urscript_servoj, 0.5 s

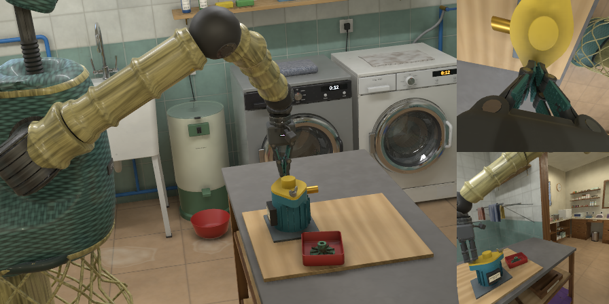R joints 121 -3 52 94 126 54 160, 662 216 173, 0 0 -100, -100 -8 0, 3. Torso joints 734. Camera 630 -1585 934, -7 93 -36, 100 4 -9
servoj([2.1121, -0.0569, 0.9052, 1.6435, 2.1965, 0.9377, 2.7889])
rq_move(247)
set_torso([0.734])

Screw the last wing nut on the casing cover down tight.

servoj([2.2605, -0.2030, 0.7170, 1.6400, 2.5273, 0.7900, 3.0154])
rq_move(255)
set_torso([0.733])
